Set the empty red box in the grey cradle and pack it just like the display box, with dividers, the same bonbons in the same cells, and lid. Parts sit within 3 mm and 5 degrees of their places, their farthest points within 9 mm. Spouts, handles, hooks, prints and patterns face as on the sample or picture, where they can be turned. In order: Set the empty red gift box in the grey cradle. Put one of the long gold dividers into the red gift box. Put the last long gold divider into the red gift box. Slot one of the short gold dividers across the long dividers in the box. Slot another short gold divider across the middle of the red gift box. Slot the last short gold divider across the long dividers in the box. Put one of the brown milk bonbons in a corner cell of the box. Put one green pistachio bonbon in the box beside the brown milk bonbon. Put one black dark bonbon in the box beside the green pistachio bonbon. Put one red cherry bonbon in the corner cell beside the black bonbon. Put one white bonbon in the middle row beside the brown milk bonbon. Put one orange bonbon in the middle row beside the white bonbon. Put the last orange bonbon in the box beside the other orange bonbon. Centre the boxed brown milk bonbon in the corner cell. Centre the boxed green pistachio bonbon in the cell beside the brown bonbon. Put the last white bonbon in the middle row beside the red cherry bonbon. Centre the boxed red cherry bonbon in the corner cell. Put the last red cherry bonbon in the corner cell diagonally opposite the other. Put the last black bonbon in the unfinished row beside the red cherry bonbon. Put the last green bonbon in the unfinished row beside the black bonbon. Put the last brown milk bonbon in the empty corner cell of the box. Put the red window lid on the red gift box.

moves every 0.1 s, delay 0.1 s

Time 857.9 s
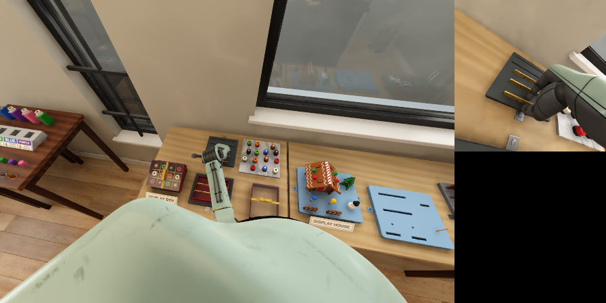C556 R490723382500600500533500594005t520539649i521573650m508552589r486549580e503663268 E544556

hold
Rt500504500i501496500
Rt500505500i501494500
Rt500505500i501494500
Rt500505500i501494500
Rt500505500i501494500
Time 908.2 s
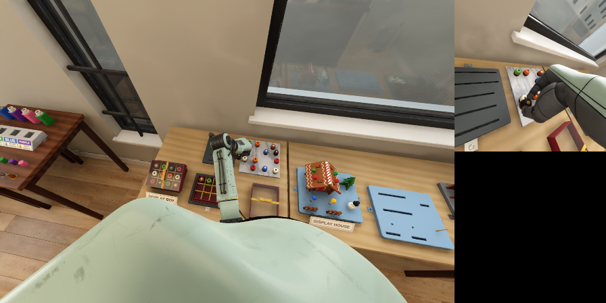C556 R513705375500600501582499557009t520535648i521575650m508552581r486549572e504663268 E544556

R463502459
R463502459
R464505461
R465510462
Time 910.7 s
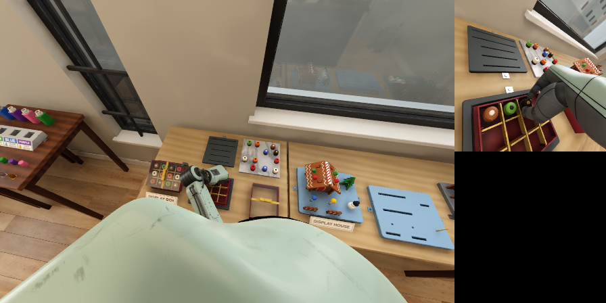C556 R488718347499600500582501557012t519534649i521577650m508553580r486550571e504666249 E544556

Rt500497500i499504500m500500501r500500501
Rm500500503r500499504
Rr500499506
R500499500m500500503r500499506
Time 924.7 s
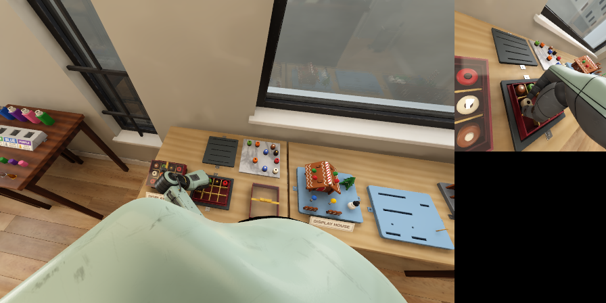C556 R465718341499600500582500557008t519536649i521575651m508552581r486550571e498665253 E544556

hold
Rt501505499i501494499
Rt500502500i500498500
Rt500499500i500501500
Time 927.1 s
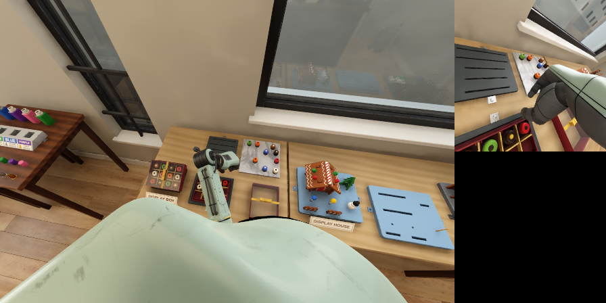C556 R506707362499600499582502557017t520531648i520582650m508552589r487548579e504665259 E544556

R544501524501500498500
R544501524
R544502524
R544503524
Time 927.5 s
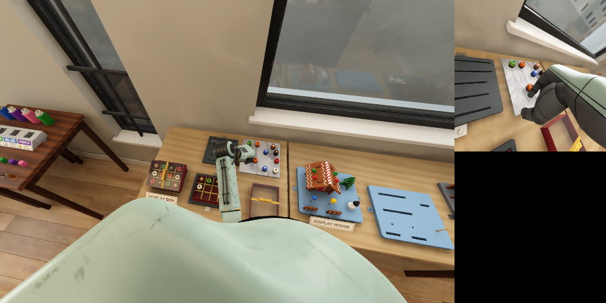C556 R525707372500600499582501557017t520531648i520582650m508552589r487548579e508663267 E544556

R543507524
R540510522
R526514514
R511515507
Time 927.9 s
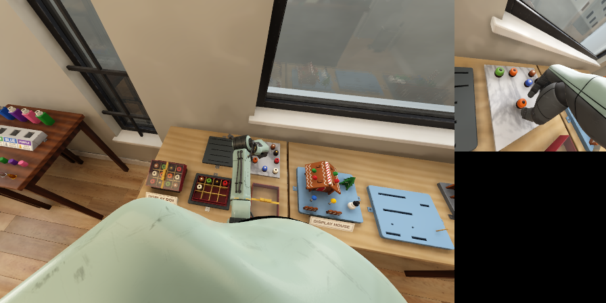C557 R542713381500600499582501557017t520531648i520582650m508552589r487548579e512661275 E544556

R503511502
hold
hold
hold
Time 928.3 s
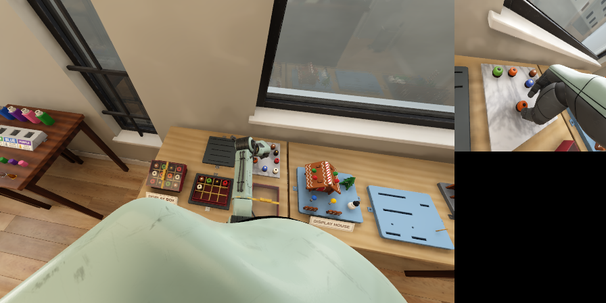C556 R543714382500600500582500557017t520531648i520582650m508552589r487548579e512661275 E544556

R499505500
R499509500
R499511500
R500509500
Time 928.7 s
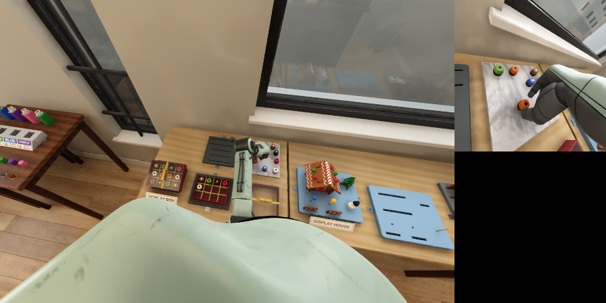C556 R542717382500600500582500557017t520531648i520582650m508552589r487548579e512661275 E544556

R500505500
hold
R500500500
hold
Ri500499500
Rt499504500i500496500
hold
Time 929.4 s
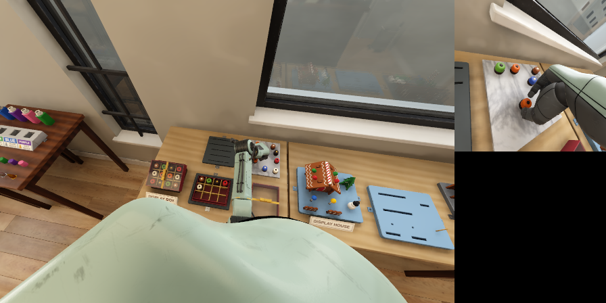C556 R542719382500600500582500557017t520531648i520581650m508552589r487548579e512661275 E544556

Rt500504500i501495500
R500500500t500504500i500495500
Ri500498500
Rt500502499i500497499
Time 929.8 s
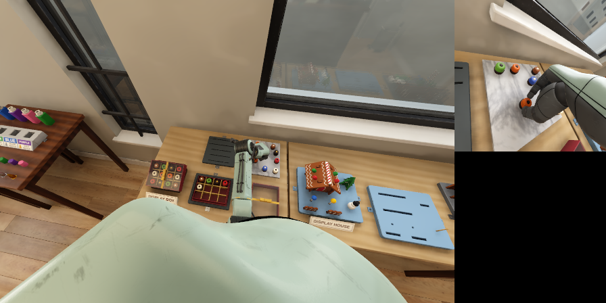C556 R542719382500600500582500557010t519535649i521577650m508552589r487548579e512661275 E544556

Rt501504499i501495499m500500497r500500497
R500499500m501500496r500500496
R500490500t501505499i501495499
R496480498m500500496r500500497
R483478489t500506499i500495499m500500496r500500497
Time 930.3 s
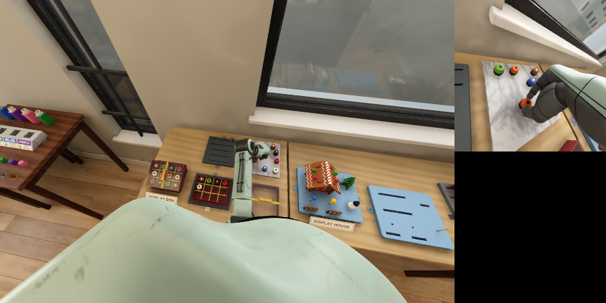C557 R542715381500600500582500557010t520535648i521576650m508552585r487548575e512661274 E544556

R469482479m500500496r500501497
R461488473
R458493472
R457497472m500501499r500501499
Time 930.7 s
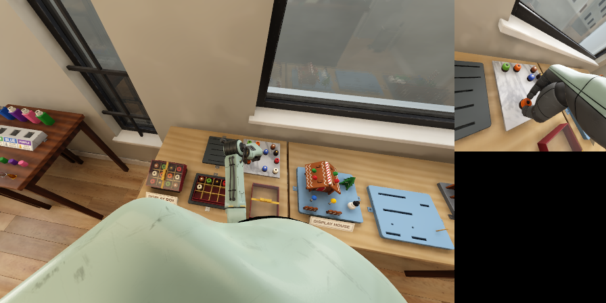C556 R526708371501600501582499557009t519536649i521576650m508552581r487549572e508664265 E544556

R457499472
R457500472
R456500471499500501500
R456500471
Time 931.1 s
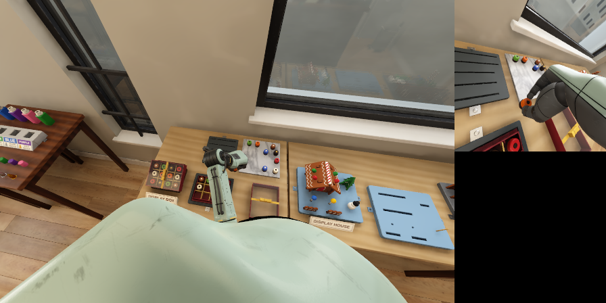C556 R507708359501600501582499557010t519536649i521576650m508553580r486550572e505666255 E544556

R457501472
R457502472
R456502472
R458503472
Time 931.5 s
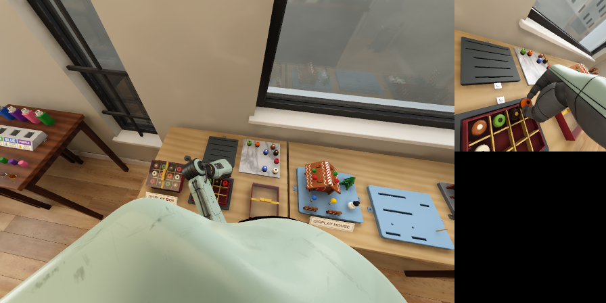C556 R488708347501600501582499557010t519536649i521576650m508553580r486550572e504666250 E544556

R461506474
R473510482
R486513492
R495510497
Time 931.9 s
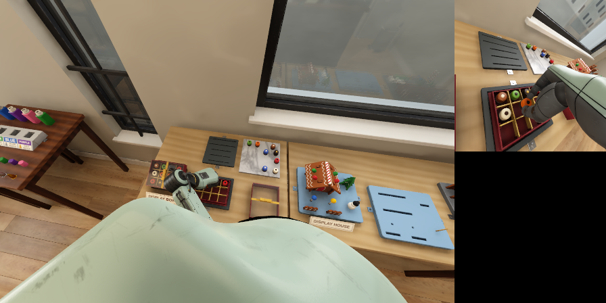C556 R476712339501600501582499557010t519536649i521576650m508553580r486550572e503666249 E544556

hold
hold
hold
R500505500
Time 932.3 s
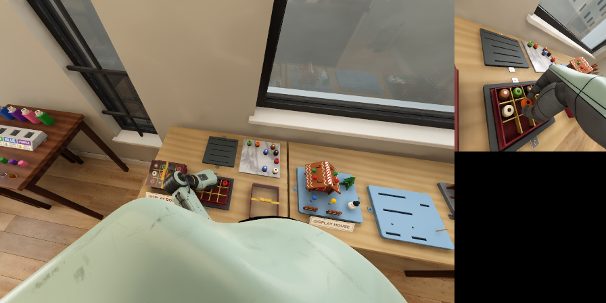C556 R476713339500600500582500557010t519536649i521576650m508553580r486550572e503666248 E544556

R500510500
R500511500
R500510499
R500506499500500501500
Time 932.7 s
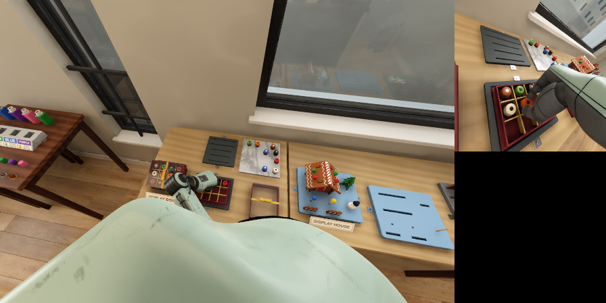C556 R476717339500600500582500557010t519536649i521576650m508553580r486550572e503666248 E544556

R500502500
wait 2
Rt500502499i500497499
Rt499500500i500499500
Rt500499500i500501500
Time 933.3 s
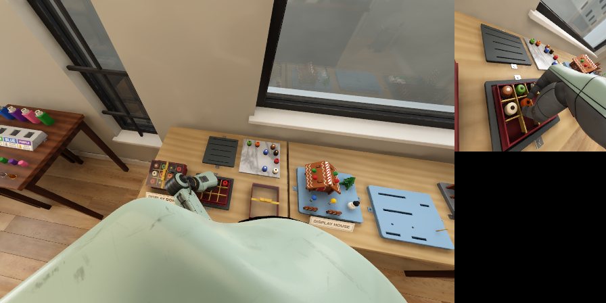C556 R475718339499600500582501557010t519535649i521576650m508553580r486550572e503666248 E544556

hold
Rt501499500i500501500
Ri500502500
Rt500496500i499505500
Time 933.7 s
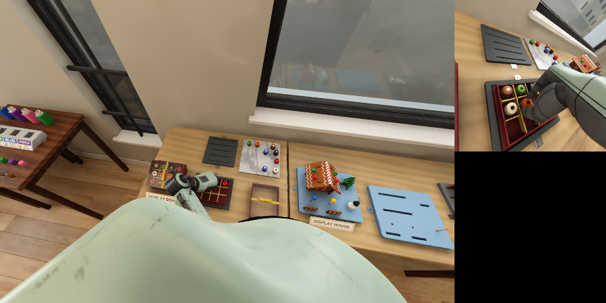C556 R475718339499600500582501557013t520534649i521578651m508553580r486550572e503666248 E544556

Rt500497500m500500501r500500501
Rm500499504r500499504
Ri500500499m500498505r500499506
R500495500m500498505r500499506
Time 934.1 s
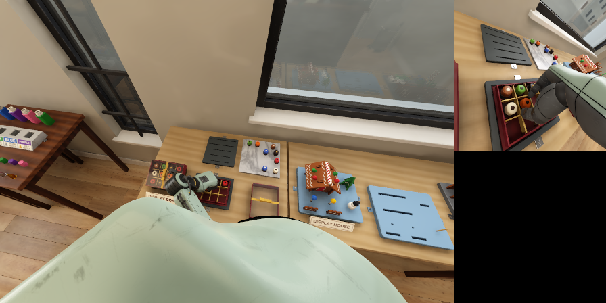C556 R475718339499600500582501557017t519531649i520582651m508552583r487549574e503666248 E544556

R501485500i500499500m500499504
R508480508
R521482521m499501502r500500501
R531487532
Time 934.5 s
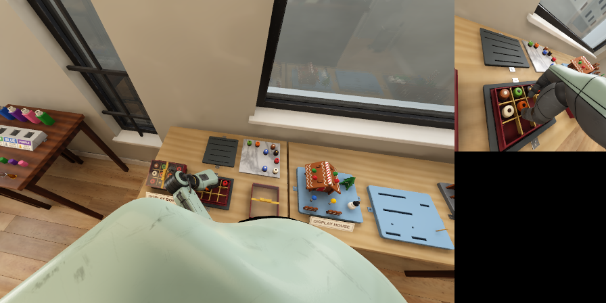C556 R478712341499600500582501557016t519531649i520582650m508551587r487549579e503666250 E544556

R536493536m500501502
R537497536
R536498536m500501501
R536498536
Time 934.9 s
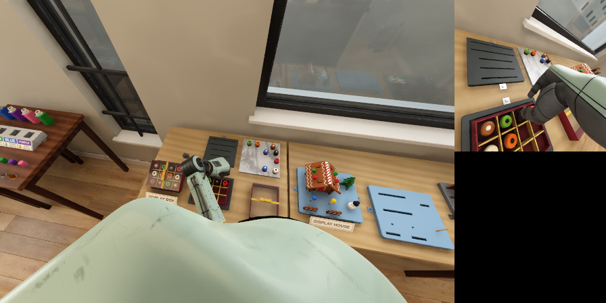C557 R494709356499600499582502557017t519531649i520582650m508552589r487549579e502665258 E544556

R537498536
R537499536501500499500
R536500536
R536500536
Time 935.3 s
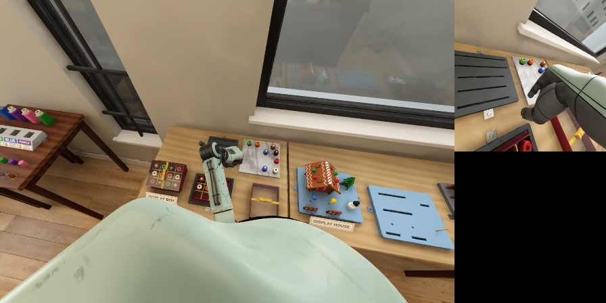C556 R512708374499600499582501557017t519531649i520582650m508552589r487549579e504662269 E544556

R536500536
R536501536
R537501536
R536501536501500499500
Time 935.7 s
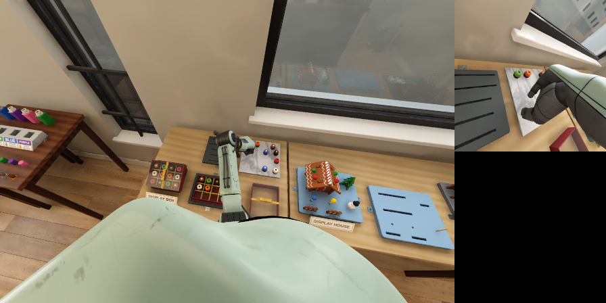C556 R526709388499600499582501557017t519531649i520582650m508552589r487549579e508657283 E544556

R536502537
R536503536
R535505535
R528509528
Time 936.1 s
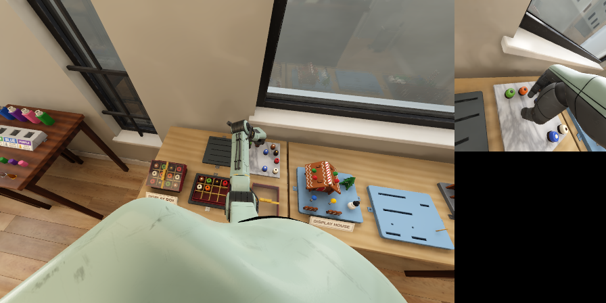C556 R544710405500600499582501557017t519531649i520582650m508552589r487549579e514647299 E544556

R517512517
R507511508
hold
R499501500
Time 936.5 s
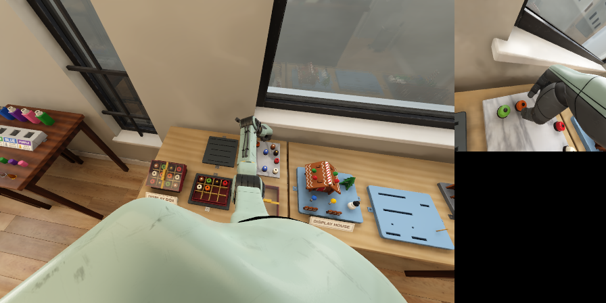C557 R549714410500600499582501557017t519531649i520582650m508552589r487549579e517643305 E544556

hold
hold
R499505501
R498510501
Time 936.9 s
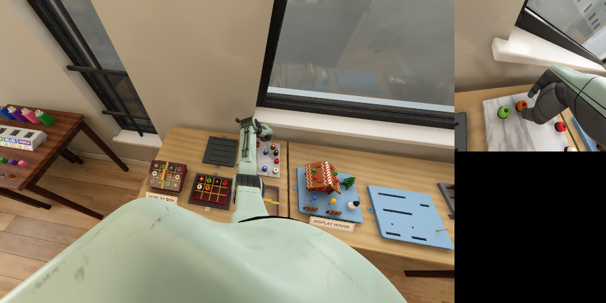C556 R549715410500600500582500557017t519531649i520582650m508552589r487549579e517643305 E544556

R499511500
R500509500
R500505500
hold
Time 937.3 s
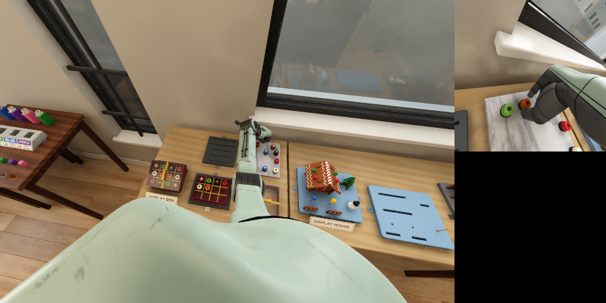C556 R549719410500600500582500557017t519531649i520582650m508552589r487549579e517642306 E544556

hold
Rt500504500i500495500
Rt500505500i501494500
R500501500t500505500i501493500
Rt500504500i501493500
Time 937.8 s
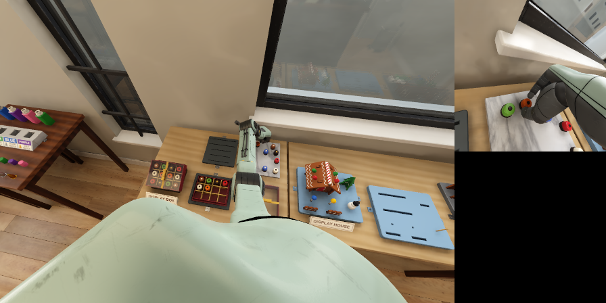C556 R549719411500600500582500557011t519535649i521577651m508552589r487549579e517642306 E544556

Rt500502499i500496499
Rt501505499i501495498m500500496r500500497
R500495499
R499484498t501508499i501493499m500500496r500500496
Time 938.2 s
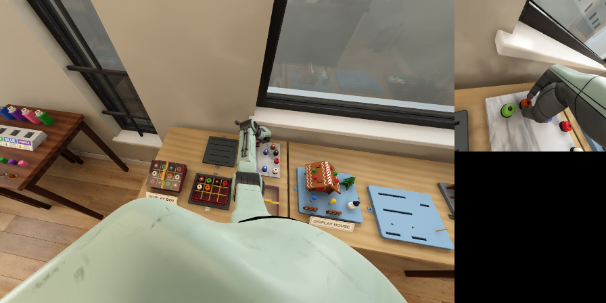C557 R549718410500600500582500557010t520535649i521575650m508553586r487549577e517642306 E544556

R493478492m500500496r500500497
R484482481m500500496r500500497
R478488473t500506498i501493498m500500496r500501497
R473491467
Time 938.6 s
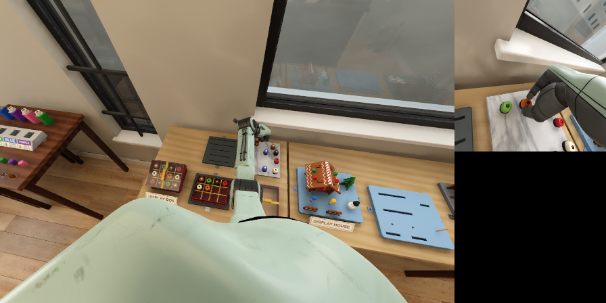C556 R544711405500600500582500557009t520536649i521575651m508553582r487549574e513650296 E544556

R468494462
R465498459
R465499458
R465499458
